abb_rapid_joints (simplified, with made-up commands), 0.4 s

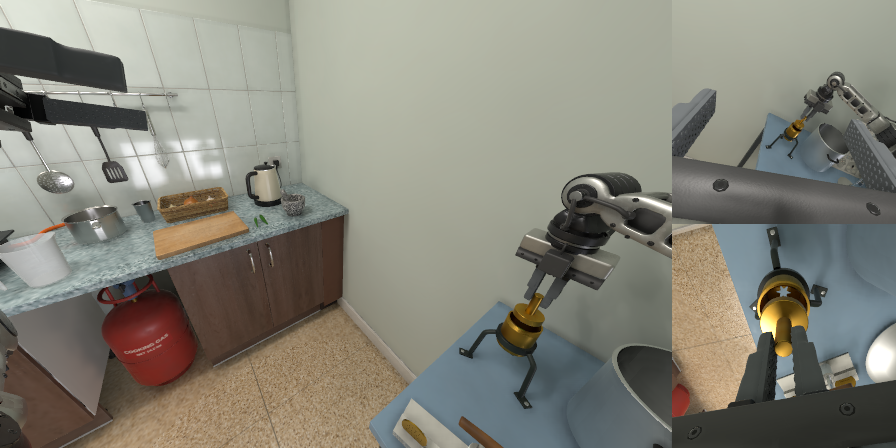R joints 88 28 -80 64 -95 97 68, 567 -193 232, 0 0 -100, -53 -85 0, 14. L joints 18 67 68 133 -64 89 35, 256 306 560, 82 -54 -17, -48 -83 29, 110. Torso joints 477. Base. Camera 124 36 558, 81 36 -47, 40 -91 0
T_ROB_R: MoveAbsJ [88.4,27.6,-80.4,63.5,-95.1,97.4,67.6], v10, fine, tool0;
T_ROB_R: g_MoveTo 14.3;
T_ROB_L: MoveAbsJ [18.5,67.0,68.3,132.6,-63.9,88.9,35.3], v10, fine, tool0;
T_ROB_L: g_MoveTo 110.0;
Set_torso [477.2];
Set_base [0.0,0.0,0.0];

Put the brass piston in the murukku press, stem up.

T_ROB_R: MoveAbsJ [87.7,27.6,-80.8,63.1,-95.7,96.5,66.8], v30, fine, tool0;
T_ROB_R: g_MoveTo 9.4;
T_ROB_L: MoveAbsJ [18.5,66.9,68.4,132.6,-63.9,89.0,35.3], v10, fine, tool0;
Set_base [-0.1,0.1,0.0];
